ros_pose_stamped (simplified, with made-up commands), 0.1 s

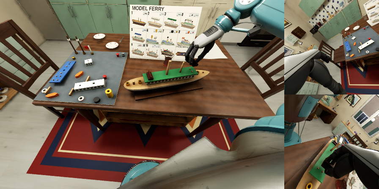R 456 -420 154, 1 2 -100, 24 97 2, 19, tips 15 30 125, 24 64 126, 6 64 125. L 416 380 400, 0 0 -100, -100 0 0, 96, tips 15 12 123, 21 -106 124, 4 -106 125. Base. Head -26 54. Camera 202 -32 440, 53 -25 -81, -43 -90 0
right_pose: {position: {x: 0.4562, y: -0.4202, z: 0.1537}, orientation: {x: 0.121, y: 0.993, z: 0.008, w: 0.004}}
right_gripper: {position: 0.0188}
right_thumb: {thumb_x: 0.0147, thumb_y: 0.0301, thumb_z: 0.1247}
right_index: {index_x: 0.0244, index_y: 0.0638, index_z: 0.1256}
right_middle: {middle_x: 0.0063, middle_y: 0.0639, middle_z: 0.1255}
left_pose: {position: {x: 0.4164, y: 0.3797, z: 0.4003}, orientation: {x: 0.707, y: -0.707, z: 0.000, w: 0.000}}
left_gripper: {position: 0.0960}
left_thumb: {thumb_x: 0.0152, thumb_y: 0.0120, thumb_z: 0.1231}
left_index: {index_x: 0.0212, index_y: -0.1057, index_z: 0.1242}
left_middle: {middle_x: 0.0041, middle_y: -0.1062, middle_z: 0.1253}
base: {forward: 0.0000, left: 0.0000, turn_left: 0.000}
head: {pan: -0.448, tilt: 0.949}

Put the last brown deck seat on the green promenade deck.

right_pose: {position: {x: 0.4499, y: -0.4238, z: 0.1307}, orientation: {x: 0.121, y: 0.993, z: 0.007, w: 0.001}}
right_gripper: {position: 0.0039}
right_thumb: {thumb_x: 0.0157, thumb_y: 0.0472, thumb_z: 0.1197}
right_index: {index_x: 0.0229, index_y: 0.0555, index_z: 0.1236}
right_middle: {middle_x: 0.0057, middle_y: 0.0551, middle_z: 0.1217}
left_pose: {position: {x: 0.4165, y: 0.3798, z: 0.4004}, orientation: {x: 0.707, y: -0.707, z: 0.000, w: 0.000}}
head: {pan: -0.446, tilt: 0.950}
